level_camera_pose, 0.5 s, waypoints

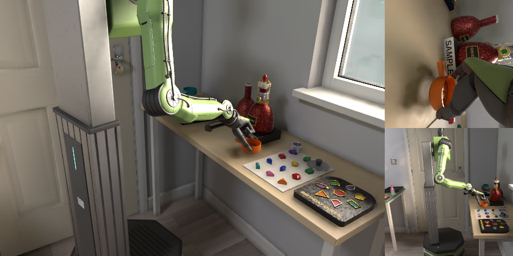R 238 576 1160, 58 80 -17, 27 0 96, 50, tips 15 3 125, 15 93 127, 6 44 65, -10 41 57. Base. Camera 1378, 1 41 91, 100 -2 0
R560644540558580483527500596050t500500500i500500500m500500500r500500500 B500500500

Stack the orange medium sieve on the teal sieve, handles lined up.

R551631525562578495511499599034t501510500i500491499m500501499r500502499
